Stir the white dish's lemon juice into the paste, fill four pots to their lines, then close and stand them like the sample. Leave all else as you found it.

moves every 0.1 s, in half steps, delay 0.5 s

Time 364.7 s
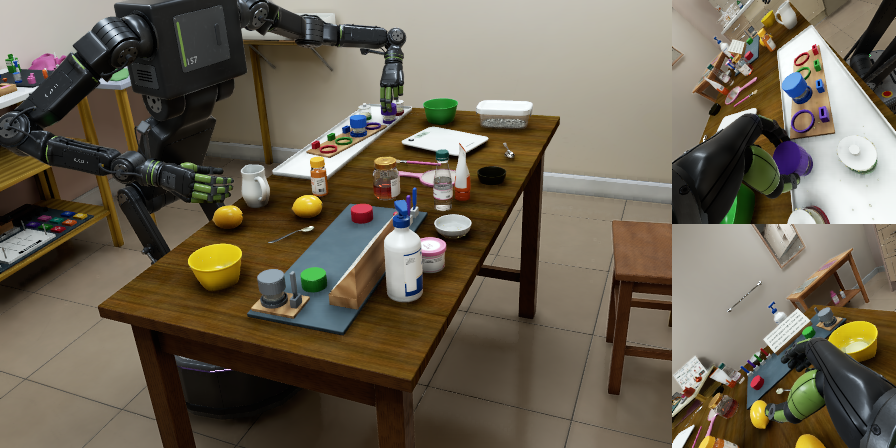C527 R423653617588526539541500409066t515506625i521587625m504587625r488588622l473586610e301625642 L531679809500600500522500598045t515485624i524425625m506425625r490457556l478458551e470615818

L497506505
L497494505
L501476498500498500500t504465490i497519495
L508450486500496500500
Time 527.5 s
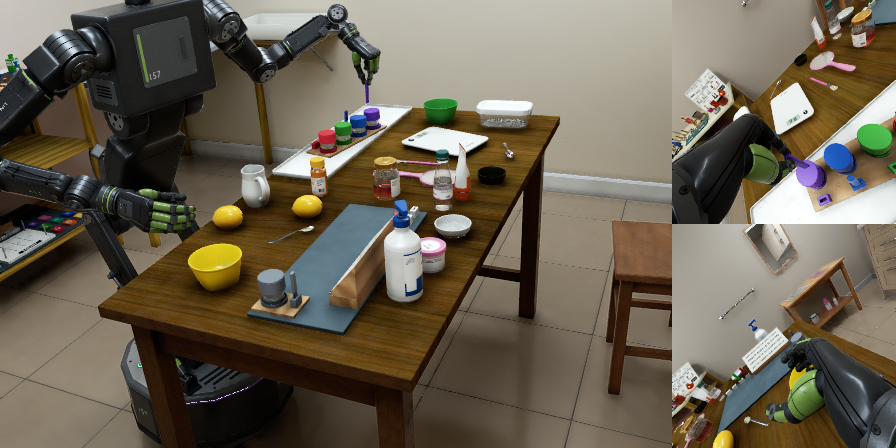C527 R407653583588526540541500409066t515506624i521587625m504587625r488587622l473588610e285626607 L513651793504600497421505561000t515463624i516446626m507455562r489457556l478458551e431630783

L501508498
L501500498
hold
hold
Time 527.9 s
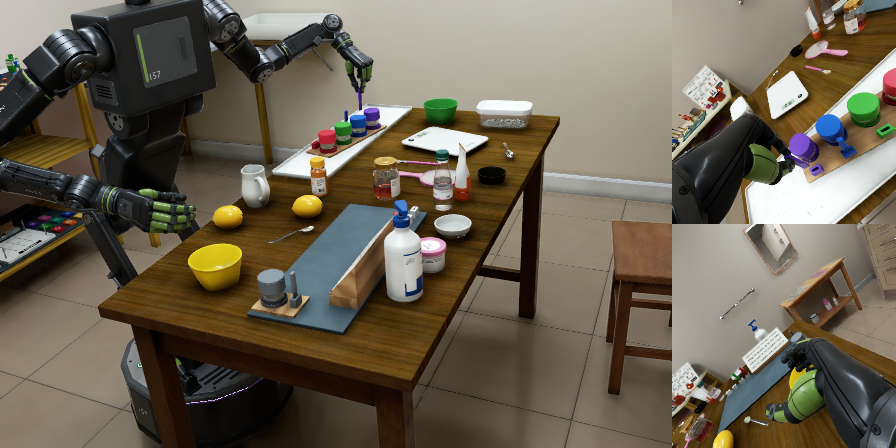C527 R407653583588526540541500409066t515506624i521587625m504587625r488587622l473588610e285626607 L508661803504600497422505562000t515463624i516446626m507455562r489457556l478458551e428630784

hold
hold
L500498493
L501498491
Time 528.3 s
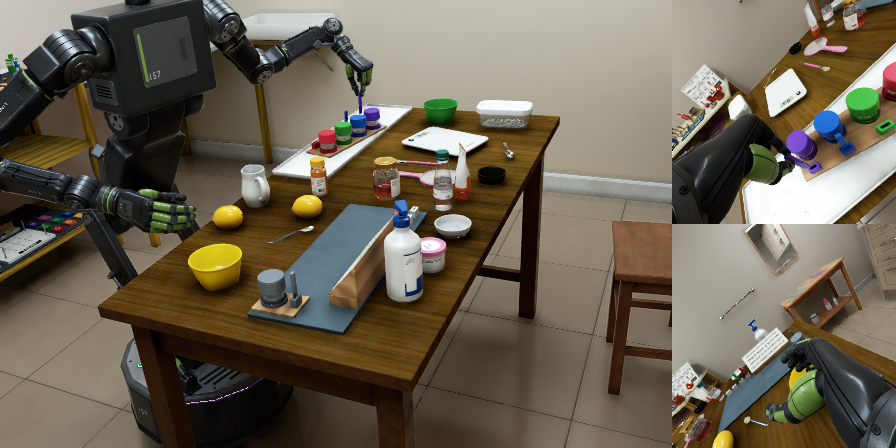C527 R407653583588526540541500409066t515506624i521587625m504587625r488587622l473588610e285626607 L508663803504600497422505562000t515463624i516446626m507455562r489457556l478458551e428631784

hold
hold
hold
hold
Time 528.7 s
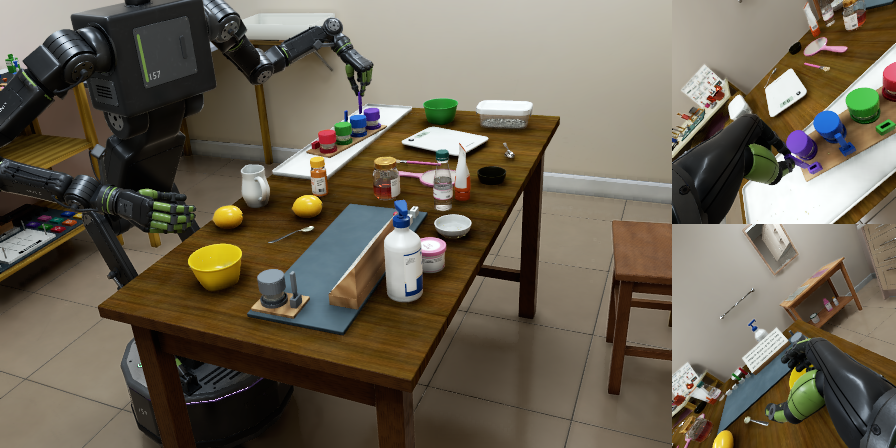C527 R407653583588526540541500409066t515506624i521587625m504587625r488587622l473588610e285626607 L508663803504600497422505562000t515463624i516446626m507455562r489457556l478458551e428631784

hold
hold
L499500497
L498504496
